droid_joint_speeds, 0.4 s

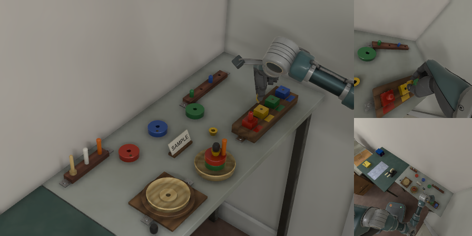R joints -22 36 36 110 11 -87 57, 315 -568 96, -1 -1 -100, 26 -96 1, 2, tips 16 35 124, 16 59 126, 6 43 68, -10 41 61, -22 40 55. Torso joints 771. Base. Camera 310 770 1077, 14 -76 -63, -98 -19 2

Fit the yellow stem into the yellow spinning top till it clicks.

[-0.07, -0.08, 0.00, 0.02, -0.04, 0.07, 0.01, 1.00, 0.000, 0.000, 0.000, 0.000, 0.000, 0.000, 0.000, 0.000, 0.000, 0.000, 0.000, 0.000, 0.000, 0.000, 0.000, 0.000, 0.000, 0.000, 0.000]
